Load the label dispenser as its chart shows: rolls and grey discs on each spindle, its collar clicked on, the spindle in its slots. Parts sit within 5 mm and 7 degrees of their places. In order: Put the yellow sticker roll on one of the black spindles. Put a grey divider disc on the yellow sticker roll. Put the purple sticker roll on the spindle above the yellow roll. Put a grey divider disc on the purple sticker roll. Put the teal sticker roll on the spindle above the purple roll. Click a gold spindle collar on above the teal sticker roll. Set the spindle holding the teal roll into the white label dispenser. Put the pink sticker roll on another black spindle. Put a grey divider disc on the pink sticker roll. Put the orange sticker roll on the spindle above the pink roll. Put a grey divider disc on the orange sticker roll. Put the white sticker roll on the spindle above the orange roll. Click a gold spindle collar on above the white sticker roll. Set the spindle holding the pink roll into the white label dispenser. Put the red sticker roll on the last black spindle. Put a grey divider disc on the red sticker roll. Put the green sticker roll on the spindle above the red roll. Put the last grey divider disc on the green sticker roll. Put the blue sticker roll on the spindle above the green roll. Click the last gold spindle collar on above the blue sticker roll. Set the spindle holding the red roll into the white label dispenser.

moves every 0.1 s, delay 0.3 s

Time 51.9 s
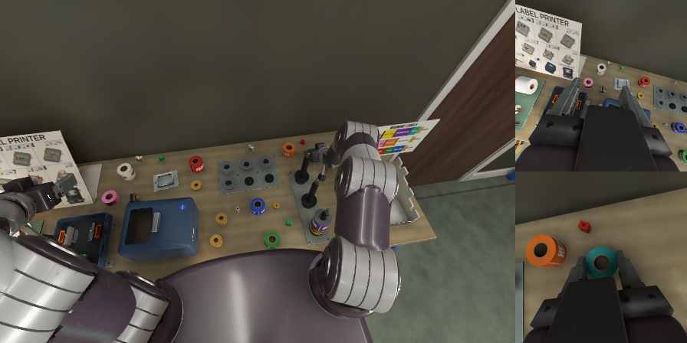C558 R554722413490576565599500516054e553617343 L369635324480562576597500526072e412538265

R500498498
R500490498500499500500
R500479498500498500500
R498467495500494500500
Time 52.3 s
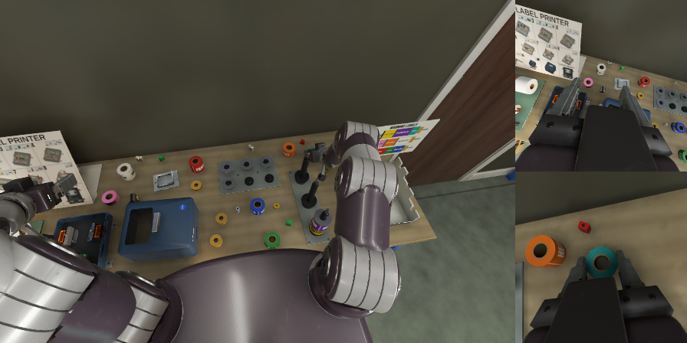C558 R554722413490576565599500516053e553617343 L369635324480562576597500526072e412538265

R497457490500490500500
R497451485500488500500
R496450481500486501500
R496451476499486501500
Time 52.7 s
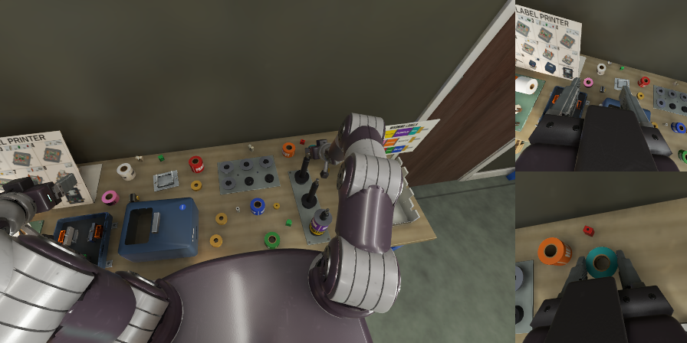C558 R554713412487575564598500520053e554608342 L369635324480562576597500526072e412538265

R496452473499486501500
R496454470500486501500
R496457466500486501500
R496459463499486501500
